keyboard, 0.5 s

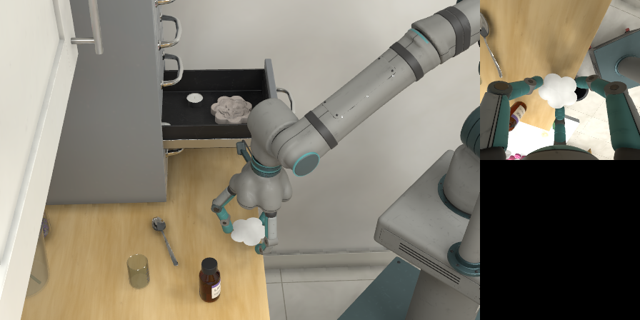R 47 1039 939, -11 99 1, 99 11 -12, 71, tips 0 -48 179, 39 22 179, -39 22 179. Camera 1092, 1 67 74, 100 -2 0

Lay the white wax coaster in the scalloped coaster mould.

> a23 r72 w31 e20 l2 x15
